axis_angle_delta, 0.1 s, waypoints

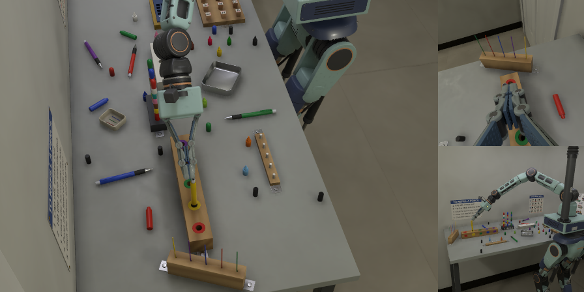R 496 593 943, 5 73 -68, 100 -6 1, 0. Base. Camera 615 1357 1921, -16 -63 -76, -97 24 0

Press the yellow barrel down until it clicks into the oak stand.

position: -0.6 0.8 -2.7; rotation: -0.81 0.48 0.33 2.3; gripper: 0.0
base: -0.1 0.0 0.0
